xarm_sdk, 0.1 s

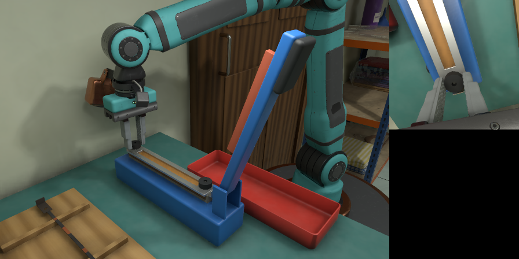R 721 -126 106, 0 0 -100, 100 7 0, 25. Camera 990 464 442, -54 -72 -43, -80 61 0
arm.set_servo_cartesian([721.0, -126.3, 106.1, 179.9, 0.1, 94.1])
arm.set_gripper_position(196)

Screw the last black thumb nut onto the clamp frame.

arm.set_servo_cartesian([721.2, -126.2, 106.8, 179.9, 0.1, 58.6])
arm.set_gripper_position(135)
